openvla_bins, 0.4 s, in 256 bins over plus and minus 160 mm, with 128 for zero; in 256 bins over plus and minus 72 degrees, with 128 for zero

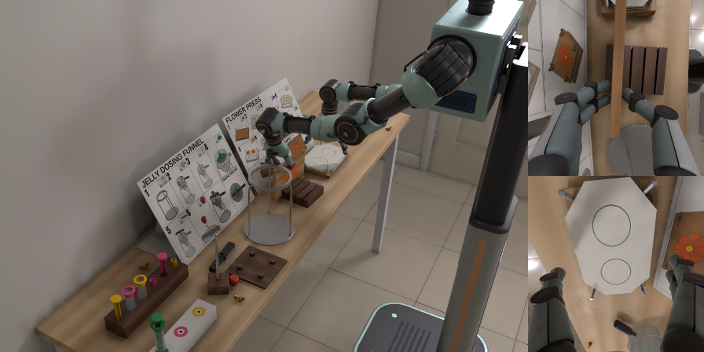R 239 -117 2248, -1 82 58, -86 -31 42, 126, tips 0 -81 142, 12 79 144, -12 80 143. L 63 -27 2031, 20 62 76, 82 33 -48, 13, tips 0 15 146, 12 -14 147, -12 -15 147. Base. Camera 1229, 1 -83 -56

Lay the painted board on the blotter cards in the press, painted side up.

128 128 128 128 128 128 255 128 128 128 128 128 128 128 128 128 128 128 128 128 128 128 0 128 115 122 128 137 124 128 137 124 128 128 128
